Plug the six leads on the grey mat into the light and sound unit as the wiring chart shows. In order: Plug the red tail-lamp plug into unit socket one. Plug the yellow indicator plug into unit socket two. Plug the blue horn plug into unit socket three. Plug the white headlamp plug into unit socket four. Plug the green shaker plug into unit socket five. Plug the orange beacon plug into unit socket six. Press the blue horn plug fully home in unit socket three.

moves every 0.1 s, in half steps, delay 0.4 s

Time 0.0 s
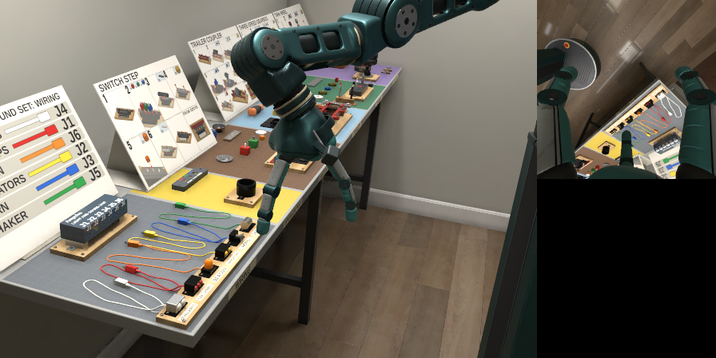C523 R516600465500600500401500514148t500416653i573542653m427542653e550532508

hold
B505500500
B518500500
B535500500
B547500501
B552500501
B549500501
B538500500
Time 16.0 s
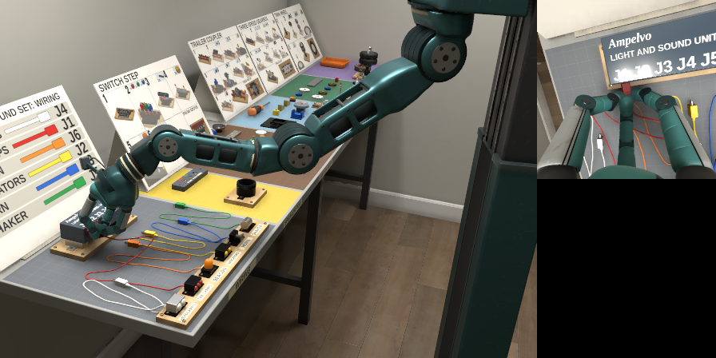C523 R422652531467594508583525550006t500490650i514508655m507496637e520606549

hold
Rt500496504i511506500
Rt500494506i509505499
Rt500493506i509505498
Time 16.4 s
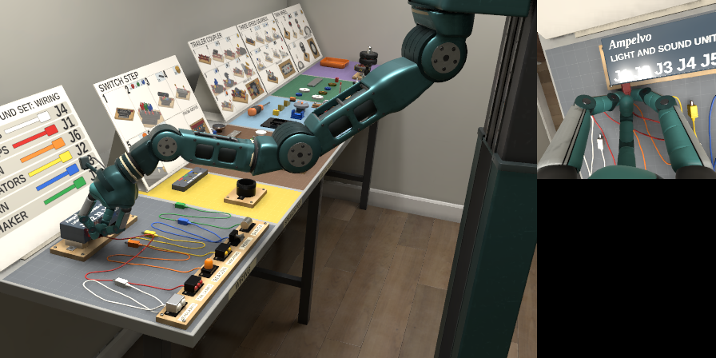C523 R422652531467594508583525550006t500490650i514508655m507496637e519605549

Rt500494504i506503500
Rt500501499i501500501
Rt500505495i498499502
Rt500507494i497498501
hold
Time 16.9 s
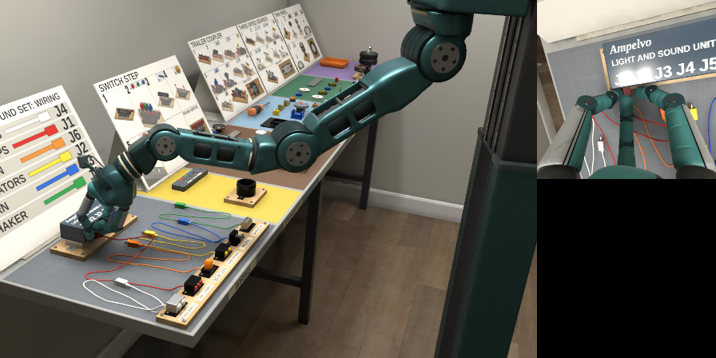C523 R420651532467594508583525550016t500484656i521512653m507496637e519605549

Rt500504497
hold
Rt500502499
Rt500502501
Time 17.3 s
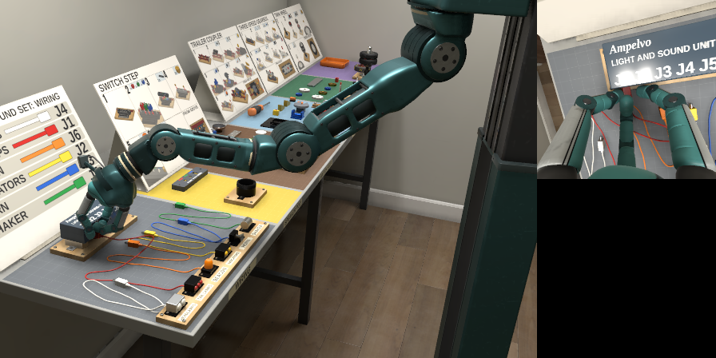C523 R420651532467594508583525550014t500487653i522513655m507496637e519605549

R500500502500498500500t500501502
R502498500496494502500t500501502
R506496498492490504500
R512496498490486506500t500500501
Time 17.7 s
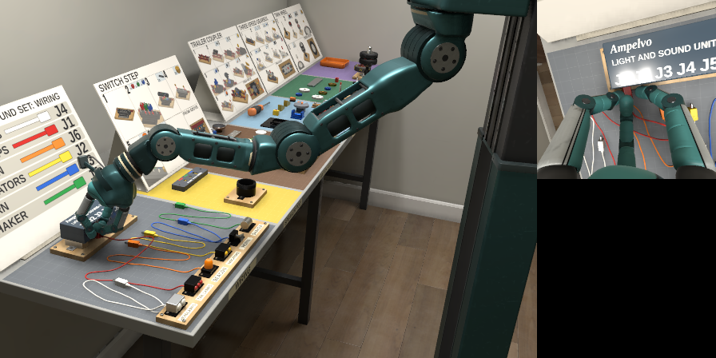C523 R420651531467594508583525550013t500488651i521512655m507496637e519605549

R518496495490486506500t500499499i500500499
R524500495490486506500i501500499
R526504493490486506500i501501498
R520510497492490504500
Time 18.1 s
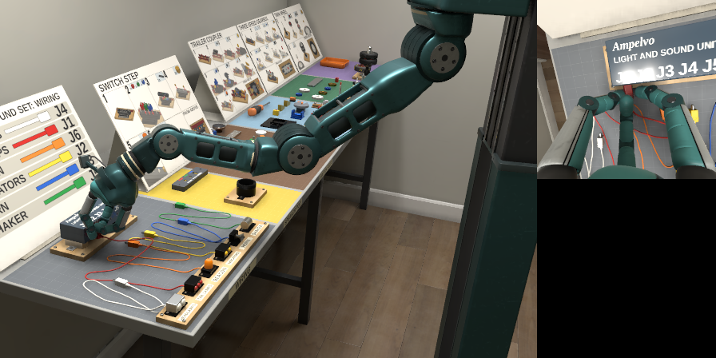C523 R421651531464593503580529553012t500489654i521512655m507496637e520607551

R512514500494494502500
hold
R502506500
hold
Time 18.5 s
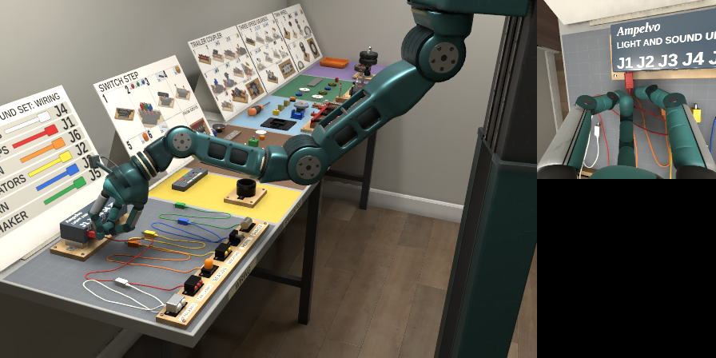C523 R426651530460592493573536559013t500488653i521512653m507496637e525614554

hold
R516494494506498498500
R532488491512498496500
R544478503516498496500
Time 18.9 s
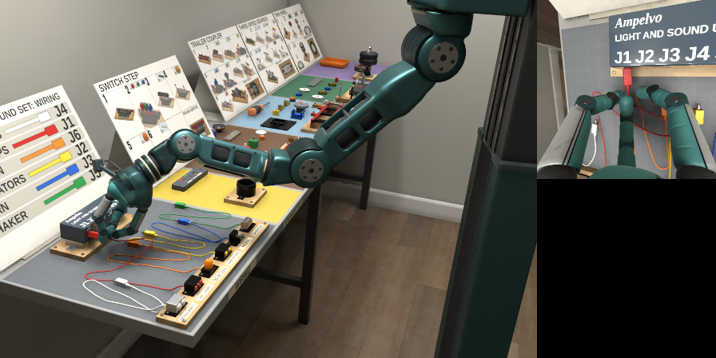C523 R427653530460591491571538559014t500488653i521512653m507496637e527616555

R551470524516498496500
R556474548516498494500
R558488570514498494500
R556504578514498494500
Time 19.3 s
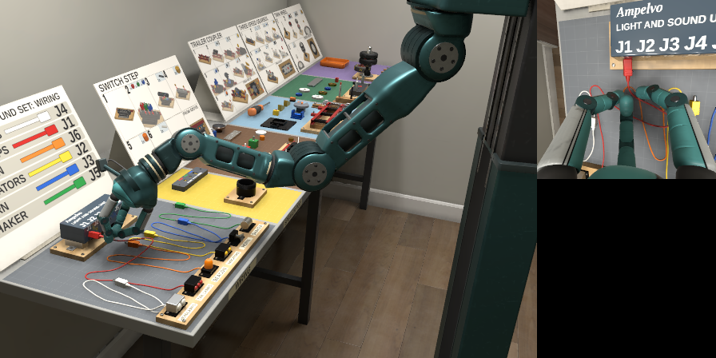C523 R431651529462592495571533562014t500488653i522512653m507496637e529617554

R552514574514498494500
R542518559512500496500
R529518539508500496500
R515512520
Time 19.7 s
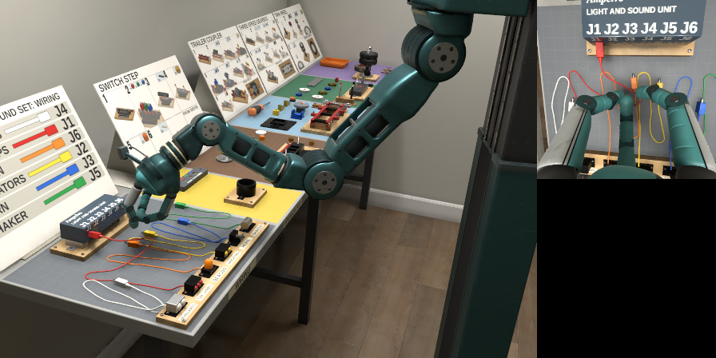C523 R443647540464593504571524566014t500488653i522512653m507496637e535623556

hold
hold
hold
Rt500489500i499499500
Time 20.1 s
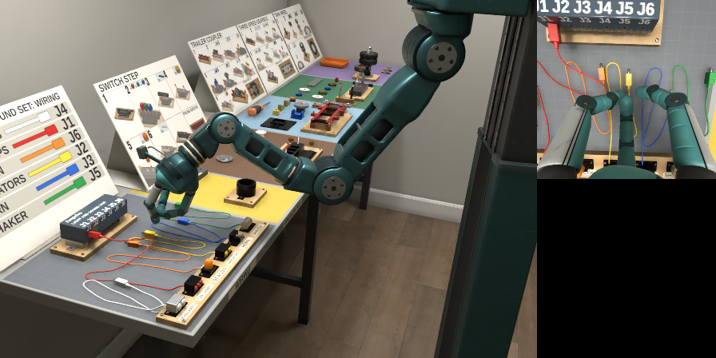C523 R450650550467594510572518568014t500488653i522512653m507496637e541628560

hold
hold
hold
hold
hold
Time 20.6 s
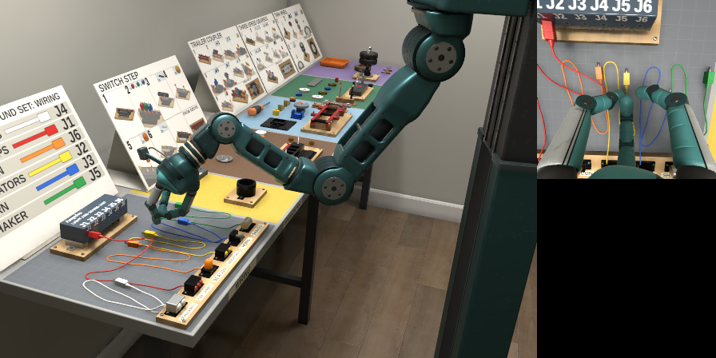C523 R451651551467594511572517568015t500485653i521512653m507496637e542628561

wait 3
R490514504
R480528509
R482540509
R490542504
R498536502
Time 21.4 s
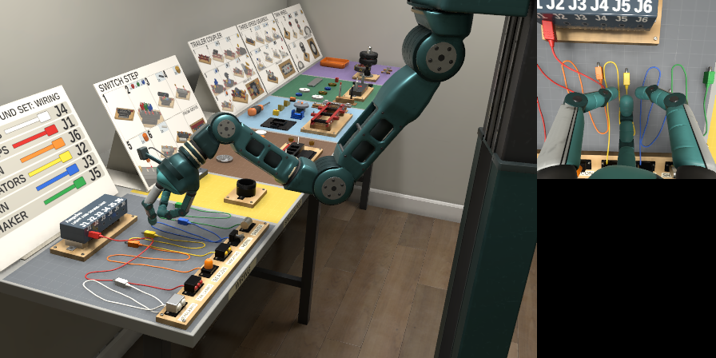C523 R451651551467594511572517568020t500477653i520512653m507496637e542628561

R502524500
R502512500
hold
hold
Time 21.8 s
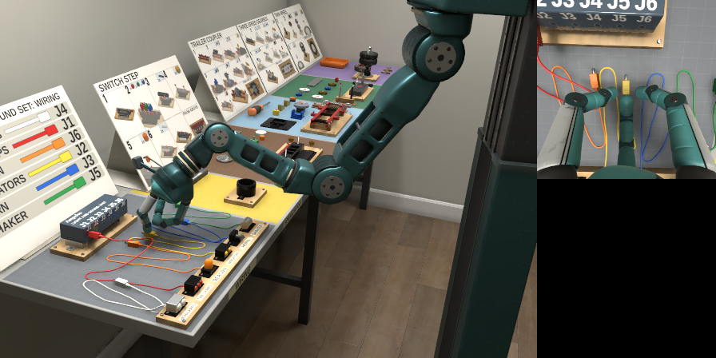C523 R448657552468594511572517568020t500477653i520512653m507496637e541628561

Rt500511500i492495500
Ri490494501
Ri490494500
Ri491495499
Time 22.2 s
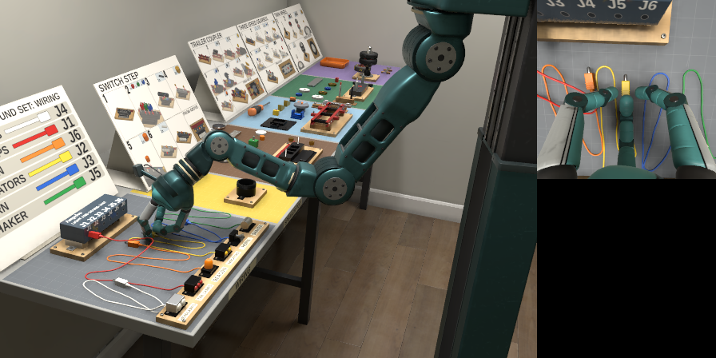C523 R448661553468594511572517568020t500477653i520512653m507496637e542628562

Rt500503499i487493496
Rt500505498i486492495
Rt500507496
Rt500510495
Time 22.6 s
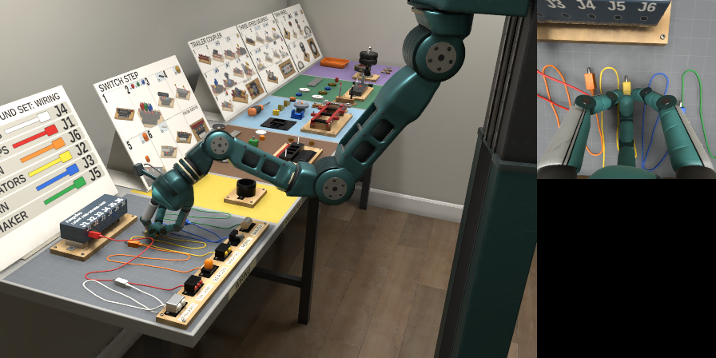C523 R448661553467594511572517568009t500486653i514508654m507496637e542628562

Rt500512494
Rt500513493
Rt500515492
Rt500515492
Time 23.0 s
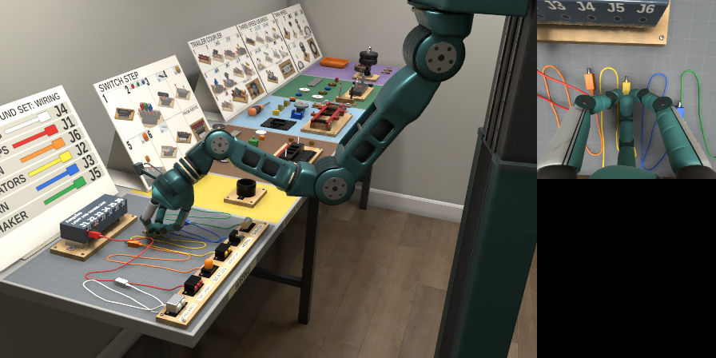C523 R448661553467594511572517568007t500485653i511506655m507496637e542628562

Rt500515493
R498504498
R496490496494502502500
R490474490486506504500
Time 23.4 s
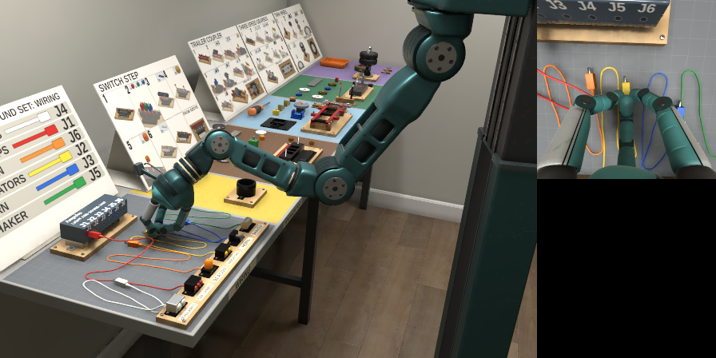C523 R448661553467594511572517568006t500488652i512507656m507496637e542628561

R479460481484508504500
R469454467484506504500
R454462445484506504500
R442476434482506507500
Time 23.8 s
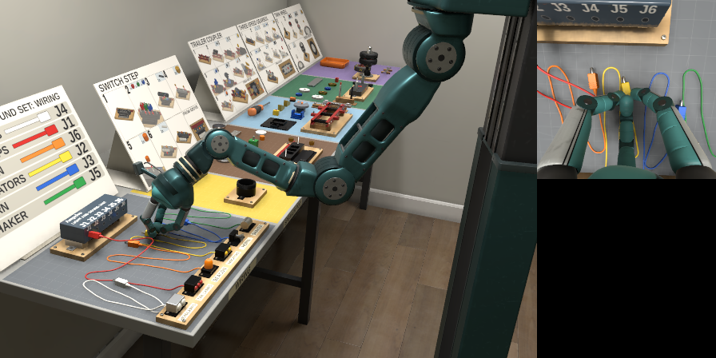C523 R447659552466594509572520566006t500489652i513508656m507496637e542628561

R442490440484506506500
R451496458484506504500
R461500481488506504500
R472502499492504504500
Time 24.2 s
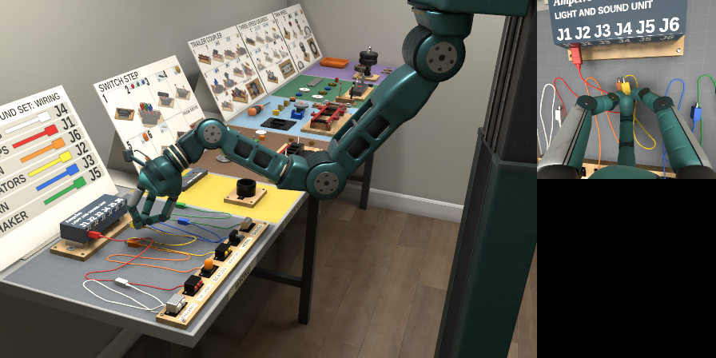C523 R440651543464593499575529560006t500489652i514508656m507496637e537625560

R486504504
R494500502
hold
hold
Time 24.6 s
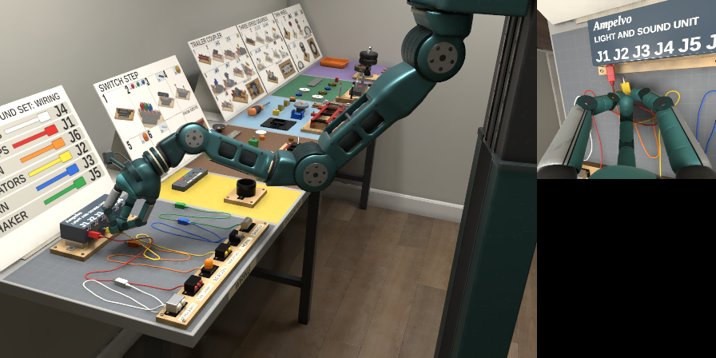C523 R430651536461592492576537554006t500489652i514508656m507496637e530619557

hold
R496502500506508494500
R492504498512516490500
R490502494516522488500
R492504496516522488500
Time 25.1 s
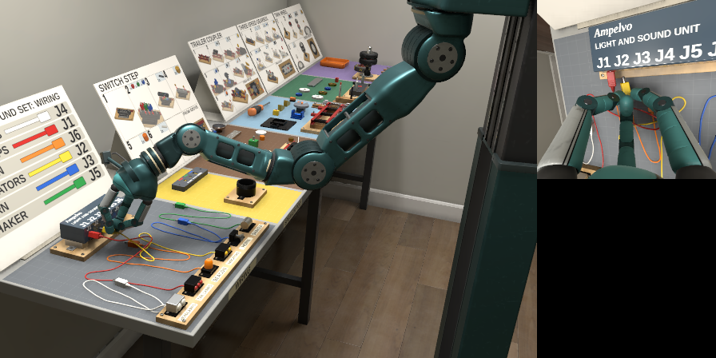C523 R428651536460591492576538553006t500489652i514508656m507496637e529618557

R490500498512514492500
R490500502
R490500506
R490500506
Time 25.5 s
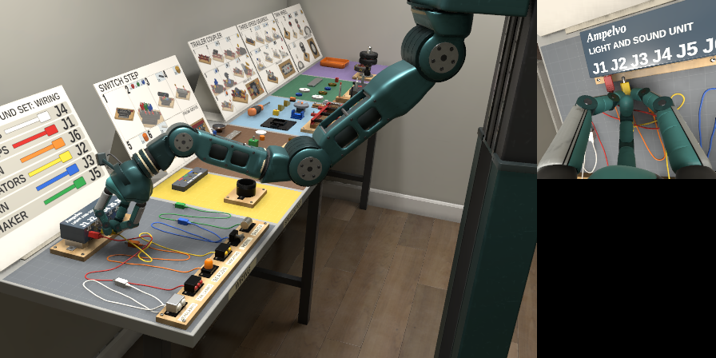C523 R427651536466594503584528546006t500489652i514508656m507496637e526615554

R488500504
R486500504t500497501
R488502506t500495502
R488500506t500494502
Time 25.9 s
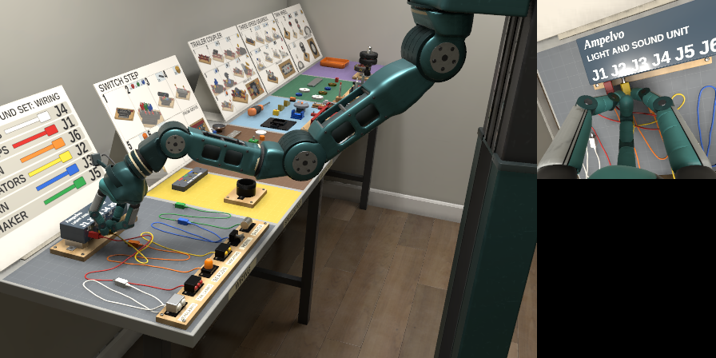C523 R426652536469595508586524544006t500490652i514508657m507496637e523611552

Rt500494502
hold
Rt500498501
R490504502
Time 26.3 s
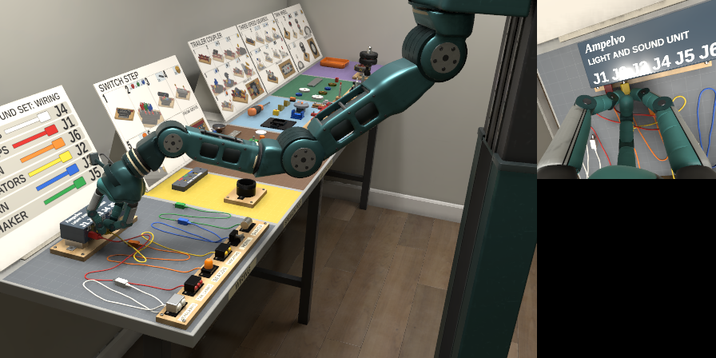C523 R425652537469595508587524544007t500488652i513507656m507496637e522609552

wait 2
R488504502
R486504504
R486504504500500502500
hold
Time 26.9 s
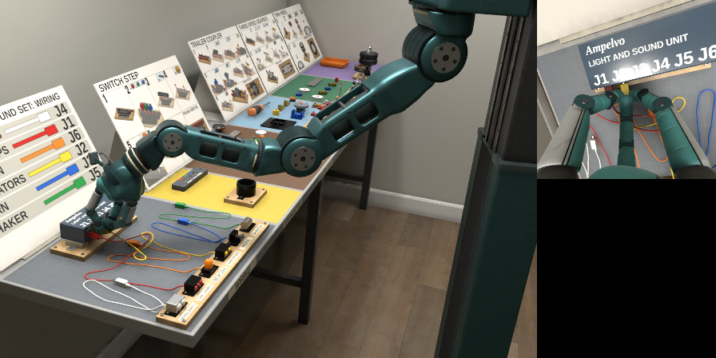C523 R424651537469595508586524544007t500486653i511507656m507496637e521609552

hold
Rt500502500i506503500
Rt500504499i509505499
Rt500506499i509505499
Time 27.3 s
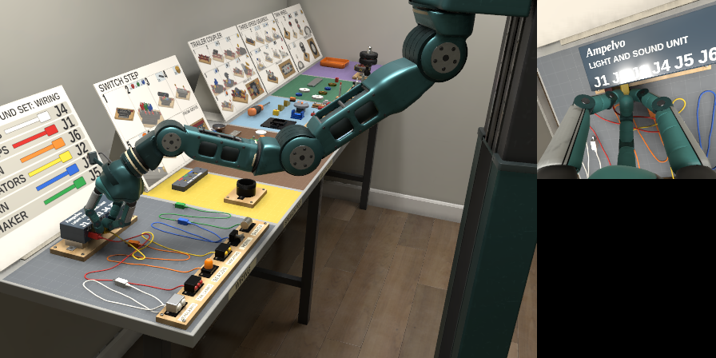C523 R424651537469595508586525544007t500486652i511507656m507496637e521608552

Ri509505499
R502502502t500502500i505503501
Rt500501500i500500501
Rt500499500
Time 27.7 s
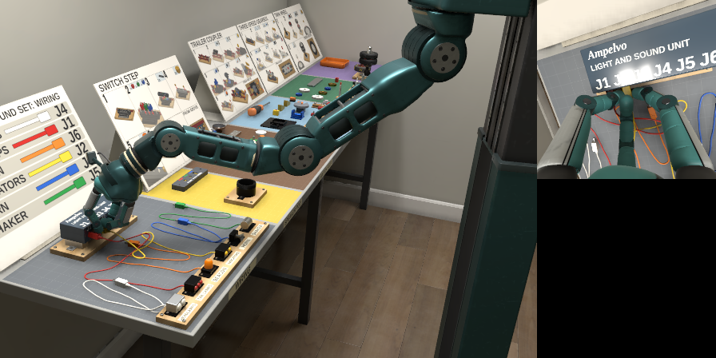C523 R423651537468595508586525544009t500488652i516509656m507496637e521608552

Rt500498500i497498501
Rt500497499
Rt500496499
hold
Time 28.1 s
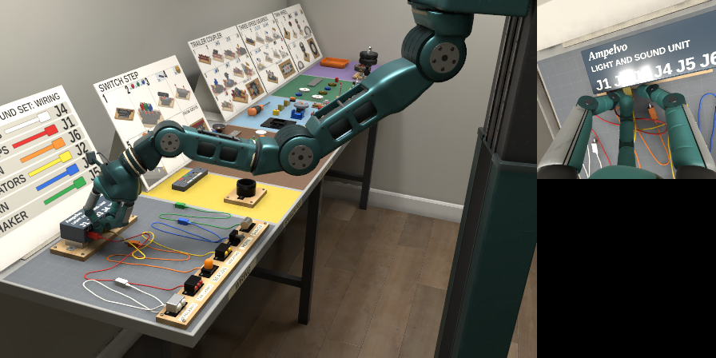C523 R422651537468594508586525544013t500489653i523513656m507496637e520608552

Rt500498501
R500500500500498500500t500499503
R502496500496492502500t500501504
R506496498492486506500t500502503
R512498498492482508500t500502502
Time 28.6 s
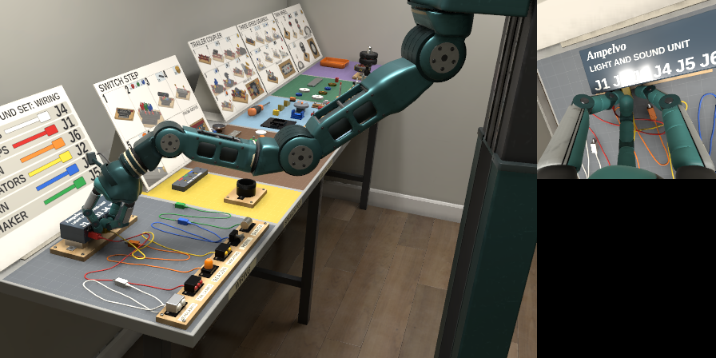C523 R423652538468595508586525544013t500487651i520512656m507496637e521608552

R518500495492480508500t500502500
R524500493492480508500t500501497
R526502495490480506500t500498496
R520508497492486504500t500499497i500500499
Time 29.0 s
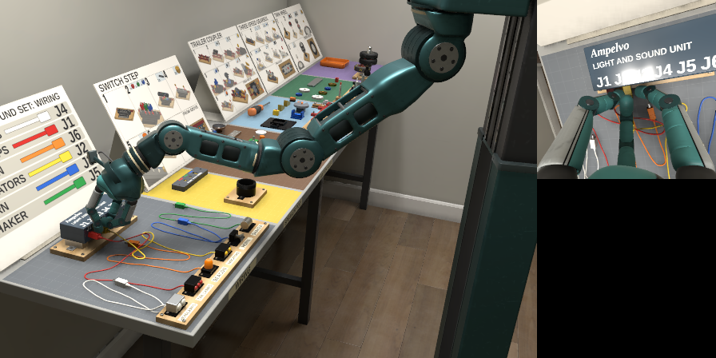C523 R423651537465594503582529549012t500488655i520512656m507496637e522610554

R512510500496492504500t500499499i501501497
R506508500t500500501i502501497
hold
hold
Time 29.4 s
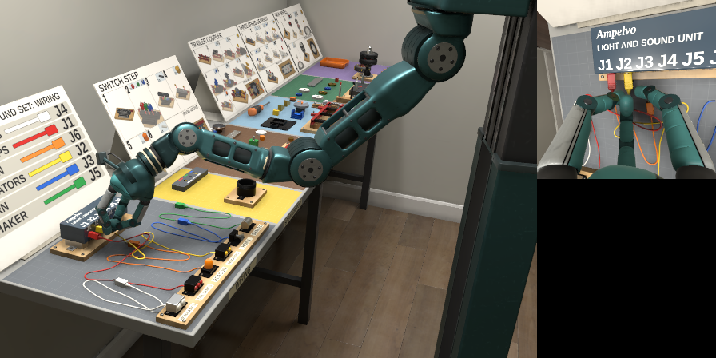C523 R427651536461592493574535557012t500489652i520512656m507496637e527616557

R514496496504500498500i501500499
R530490491508500496500
R546484501510500496500
R555478516510502496500
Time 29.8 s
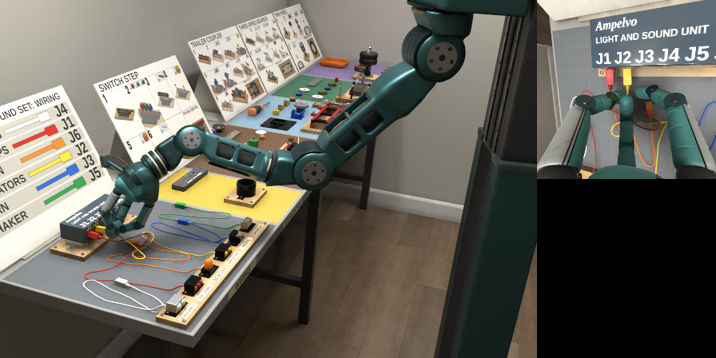C523 R429652536460591491571538559014t500488652i521512653m507496637e530619558

R559476540510502496500
R562480558510502496500
R562490568510500496500
R562496570510500494500
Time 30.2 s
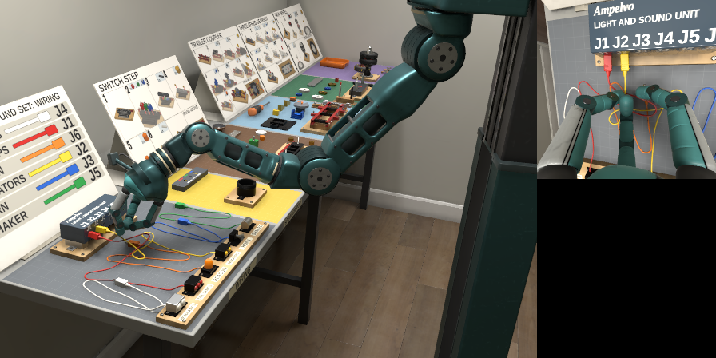C523 R436650536462592495572533561014t500488652i522513652m507496637e533621557

R562502568512502494500
R562506568512502494500
R562514566510500496500
R558518562510500496500
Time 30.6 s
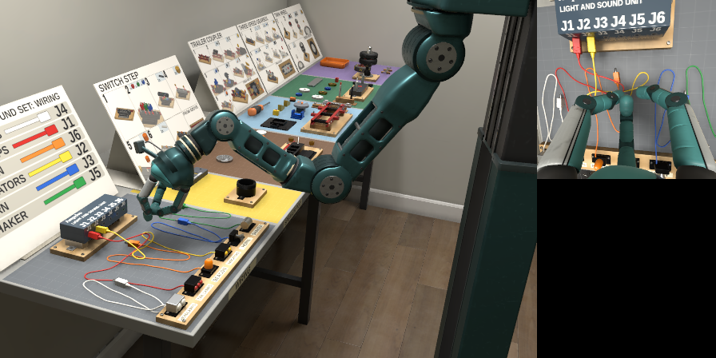C523 R449647548464593502573527562014t500488652i522513652m507496637e540627560

R546518549508502496500
R531512535
R517506517502500498500
R504502506
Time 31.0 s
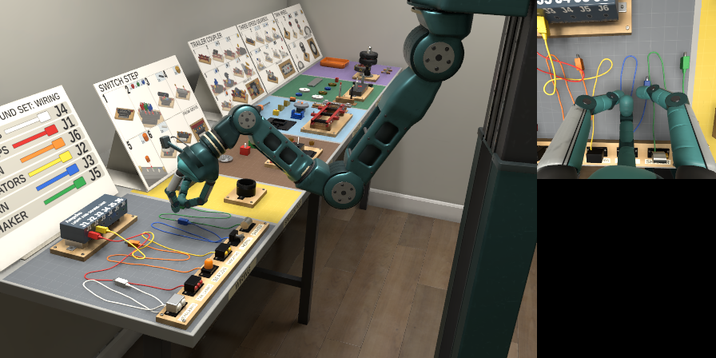C523 R462649562466594509574521564014t500488652i522513652m507496637e549632565

hold
hold
Rt500489500i499499500
hold
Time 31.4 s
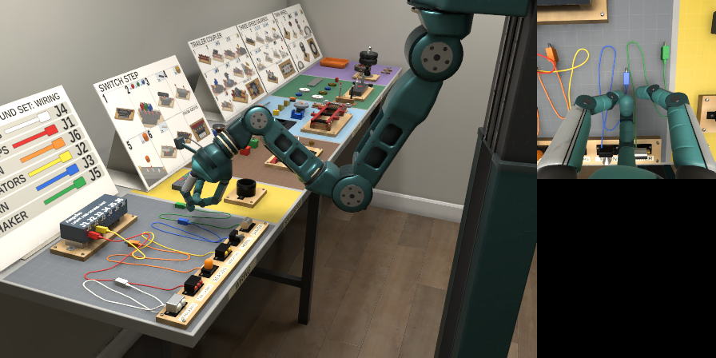C523 R467651568468594512575518564014t500488652i522513652m507496637e555635567

hold
hold
hold
hold
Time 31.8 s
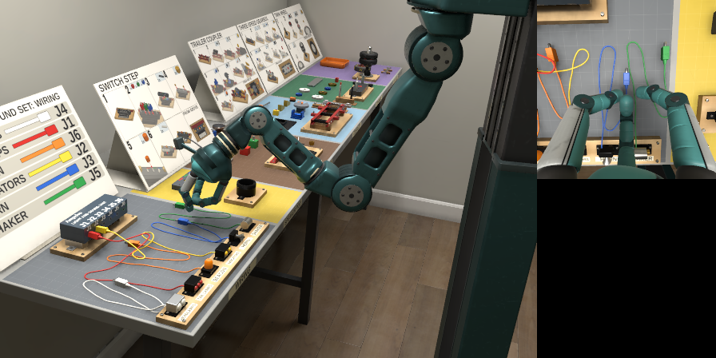C523 R467651568468594512575517564015t500485652i522513652m507496637e554634567

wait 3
R490514504
R480530509
R482540507502500500500
R492542502
R498536500
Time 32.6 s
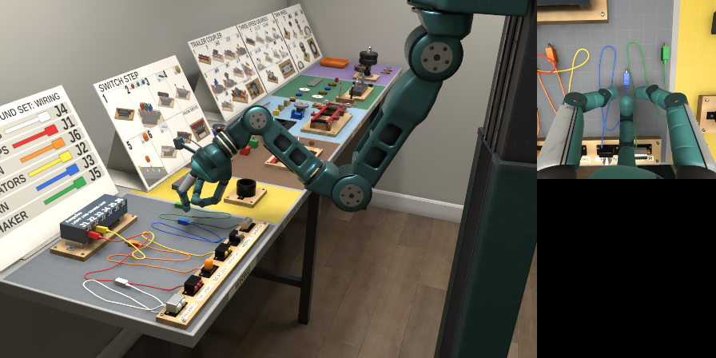C523 R467651568468594512575517564020t500477652i521512652m507496637e554634567

R500524500
R502512500
hold
R500500500
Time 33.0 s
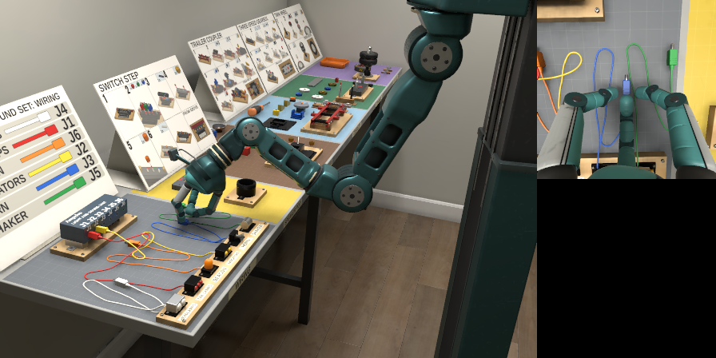C523 R464659569469594513575516564020t500477652i521512652m507496637e555635567

hold
Rt500509500i491495500
Rt500511500i491495501
Ri490494500
Ri492496499
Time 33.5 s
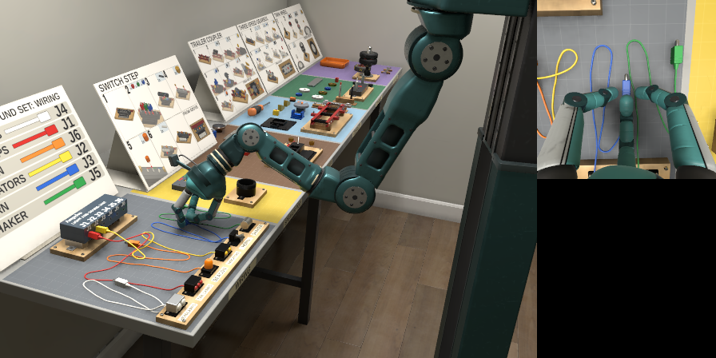C523 R464661569468594513575517564020t500477652i521512652m507496637e556635567

R500502500t500504499i489493497
Rt500505498i486492495
Rt500507498i485491494
Rt500509497i483490491
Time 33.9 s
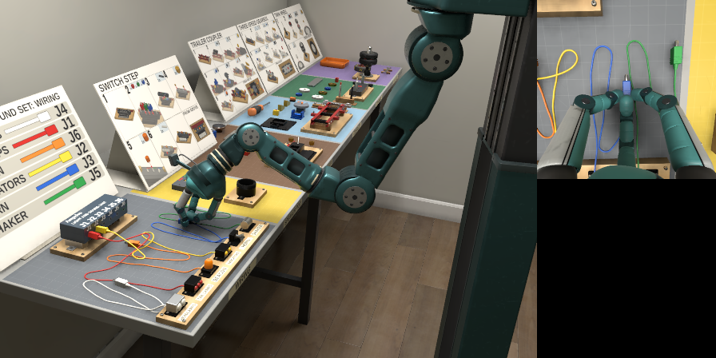C523 R464661569468594513575517564009t500486653i514508654m507496637e556635567

Rt500512495i482490489
Rt500514493i484491490
Rt500515491i485491490
Rt500517490i486492491
